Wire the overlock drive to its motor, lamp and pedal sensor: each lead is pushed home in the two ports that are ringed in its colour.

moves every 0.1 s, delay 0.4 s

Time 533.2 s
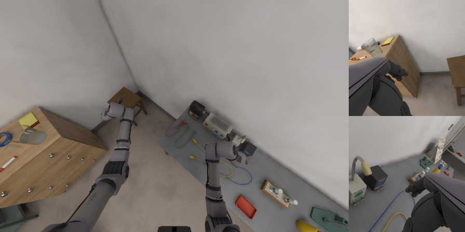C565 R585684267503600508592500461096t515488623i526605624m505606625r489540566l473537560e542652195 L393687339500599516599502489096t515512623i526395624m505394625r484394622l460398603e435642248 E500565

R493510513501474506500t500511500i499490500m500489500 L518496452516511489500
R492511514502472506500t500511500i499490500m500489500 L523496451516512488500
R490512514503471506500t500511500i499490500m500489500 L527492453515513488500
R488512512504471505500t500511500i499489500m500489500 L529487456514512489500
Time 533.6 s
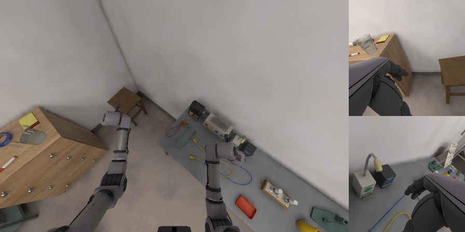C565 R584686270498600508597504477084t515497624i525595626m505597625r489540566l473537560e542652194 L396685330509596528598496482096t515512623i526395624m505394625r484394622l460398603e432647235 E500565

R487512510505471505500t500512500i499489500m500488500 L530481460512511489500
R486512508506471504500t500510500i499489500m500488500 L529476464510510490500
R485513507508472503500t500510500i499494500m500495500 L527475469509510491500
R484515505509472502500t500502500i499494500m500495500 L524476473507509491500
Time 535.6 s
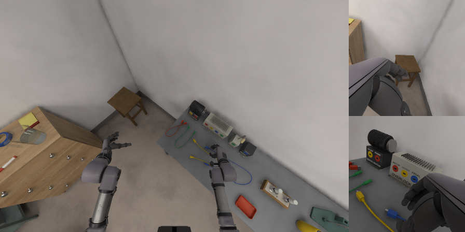C565 R566716280473594523544491589028t515525624i522568625m505568625r489540566l473537560e555647172 L424666291554567551580479443096t515512623i526395624m505394625r484394622l460398603e420643170 E500565

R498520507
R500518501
R500513500
R500507501
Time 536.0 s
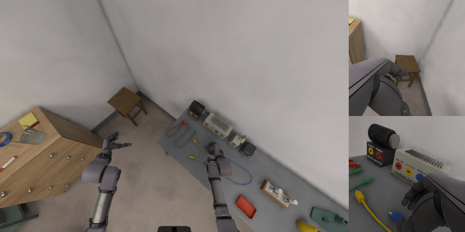C565 R564723287473594523544491589028t515525624i522568625m505568625r489540566l473537560e553650179 L424666291554567551580479443096t515512623i526395624m505394625r484394622l460398603e420643170 E500565

R500503500
hold
R500501499
hold
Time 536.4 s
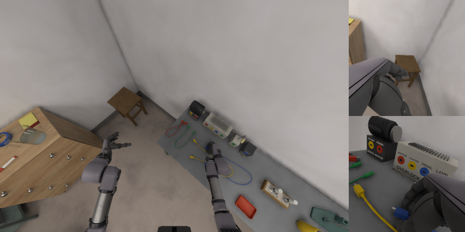C565 R564730288473594523544491589028t515525624i522568625m505568625r489540566l473537560e553651184 L424666291554567551580479443096t515512623i526395624m505394625r484394622l460398603e420643170 E500565

R500503499
R500505500
R500506500
Rt499500500
hold
Rt498501500
R499505499m500501500
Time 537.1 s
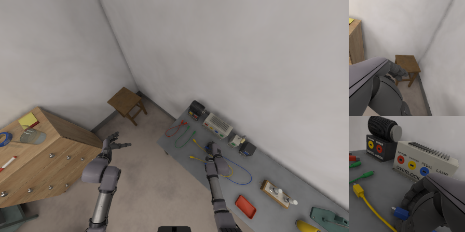C565 R564730288473594523544491589029t516525624i522568625m505568625r489540566l473537560e553651185 L424666291554567551580479443096t515512623i526395624m505394625r484394622l460398603e420643170 E500565

R499502498
R499500498
Rt498501500
R500502499
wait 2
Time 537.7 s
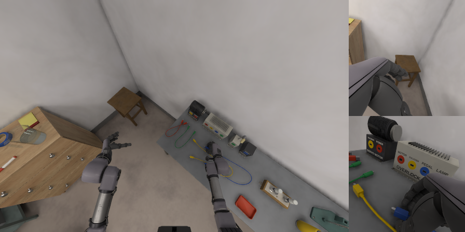C565 R564730288473594522544492589028t516525624i522568625m505569625r489540566l473537560e553651185 L424666291554567551580479443096t515512623i526395624m505394625r484394622l460398603e420643170 E500565

Rt500503500i500497500m500497500
Rt500504500i500495500m500495500
Ri500495500
Rt500505500i499495500m500495500
Rt500504500i499495500m500495500
Rt500504500i499494500
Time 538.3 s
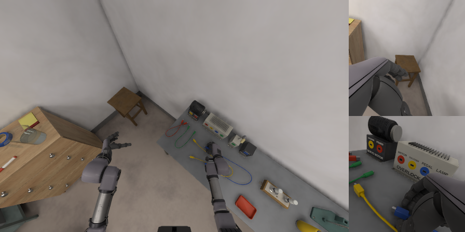C565 R564730288473594522544491589027t515526624i522568625m505568625r489540566l473537560e553651184 L424666291554567551580479443096t515512623i526395624m505394625r484394622l460398603e420643170 E500565

Rt500504500i499494500m500495500
Rt500504500i499494500m500495500
Rt500499500i500499499m500495500
Rm500495500
